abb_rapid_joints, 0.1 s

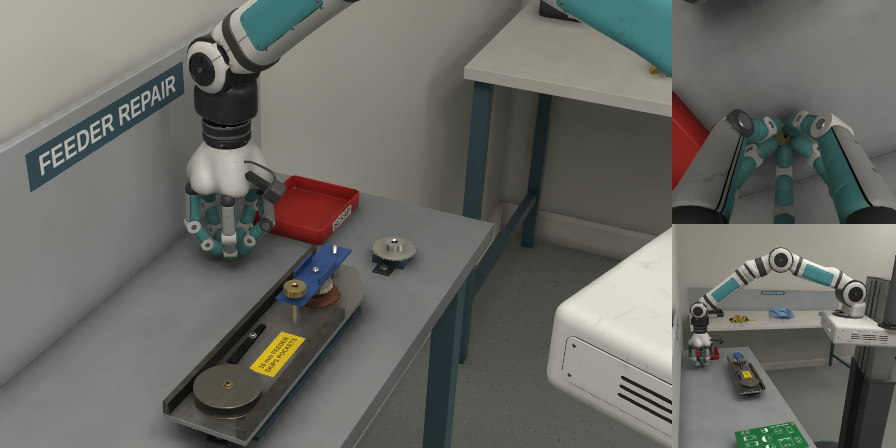R joints -6 64 66 0 50 -25, 728 67 23, 0 0 -100, 86 51 1, 16, tips 0 -17 146, 15 -5 146, 10 12 145, -9 13 146, -13 -4 144. Torso joints 816. Base. Camera -178 808 725, 60 -62 -50, -71 -70 2
MoveAbsJ [-5.6,63.9,65.9,0.3,49.9,-25.1], vmax, fine, tool0;
g_MoveTo 15.6;
Set_thumb [0.0,-16.6,145.9];
Set_index [14.9,-5.5,146.1];
Set_middle [9.7,12.1,145.3];
Set_ring [-8.7,12.6,146.3];
Set_little [-12.9,-4.4,144.4];
Set_torso [815.9];
Set_base [0.0,0.0,0.0];

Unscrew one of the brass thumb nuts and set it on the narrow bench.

MoveAbsJ [-5.8,63.4,66.5,-0.4,49.9,-24.4], vmax, fine, tool0;
g_MoveTo 14.2;
Set_thumb [0.0,-17.6,145.9];
Set_index [14.9,-5.5,145.1];
Set_middle [9.7,13.1,145.3];
Set_ring [-9.7,12.6,146.3];
Set_little [-13.9,-4.4,145.4];
Set_base [0.1,0.0,0.0];
